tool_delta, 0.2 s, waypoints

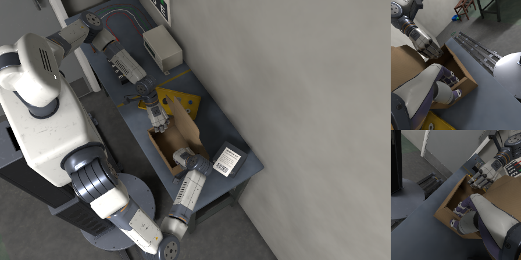R -40 1359 477, 0 100 0, -62 0 78, 4, tips 16 37 124, 20 56 125, 5 55 125, -13 53 122, -28 53 109. L -155 1359 657, 0 100 0, -44 0 90, 4, tips 16 -37 123, 22 -56 125, 3 -55 125, -12 -54 122, -28 -53 109. Base. Camera 2230, 1 90 43, 100 -2 0

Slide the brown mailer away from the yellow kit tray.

R501449500500500503496t503528487i500485494m500492496r501495498l500500500 L497449500500500499496t503473487i498516493m501508496r501505498l500500500 B500499500
